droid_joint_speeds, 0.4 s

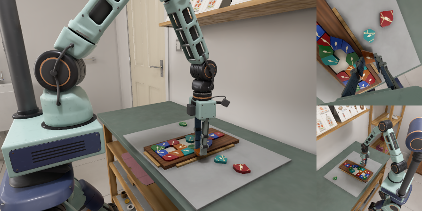R joints 22 36 10 117 -14 28 15, 445 -101 69, 0 0 -100, -28 -96 0, 34. Torso joints 346. Base. Camera -7 -606 419, 46 84 -27, 87 -49 -3

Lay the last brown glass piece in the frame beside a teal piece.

[-0.53, 0.03, 0.10, -0.04, -0.14, 0.03, 0.32, 0.80, 0.001, 0.000, 0.000, 0.000]
